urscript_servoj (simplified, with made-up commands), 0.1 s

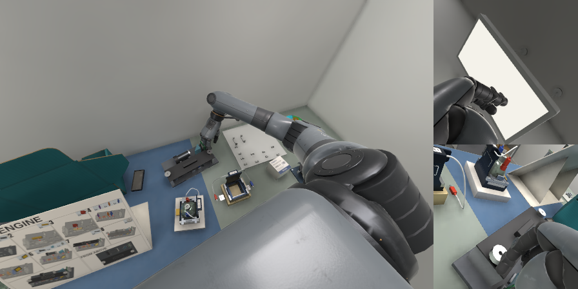R joints 31 45 -34 78 90 -85 -90, 530 -249 935, 1 -1 -100, -32 95 -1, 15, tips 17 23 124, 25 65 124, 6 44 75, -13 40 66. L joints 26 32 40 135 -141 19 -77, 368 298 1714, 26 -60 76, -39 -78 -49, 96, tips 17 13 122, 29 -106 123, 6 -107 125, -18 -107 121. Torso joints 831. Base. Head -30 54. Camera 113 -37 1576, 51 -29 -81, -50 -87 0
right: servoj([0.5447, 0.7786, -0.5855, 1.3527, 1.5751, -1.4782, -1.5679])
right: rq_move(216)
right: set_thumb([0.017, 0.023, 0.124])
right: set_index([0.025, 0.065, 0.124])
right: set_middle([0.006, 0.044, 0.075])
right: set_ring([-0.013, 0.040, 0.066])
left: servoj([0.4563, 0.5599, 0.7038, 2.3496, -2.4529, 0.3260, -1.3374])
left: rq_move(0)
left: set_thumb([0.017, 0.013, 0.122])
left: set_index([0.029, -0.106, 0.123])
left: set_middle([0.006, -0.107, 0.125])
left: set_ring([-0.018, -0.107, 0.121])
set_torso([0.831])
set_base([0.000, 0.000, 0.0000])
set_head([-0.5236, 0.9436])

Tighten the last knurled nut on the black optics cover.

right: servoj([0.5276, 0.7920, -0.5793, 1.3747, 1.5783, -1.4769, -1.5670])
right: rq_move(212)
right: set_index([0.025, 0.069, 0.125])
right: set_middle([0.006, 0.044, 0.074])
left: servoj([0.4563, 0.5601, 0.7047, 2.3501, -2.4524, 0.3267, -1.3372])
set_base([0.000, 0.000, 0.0002])
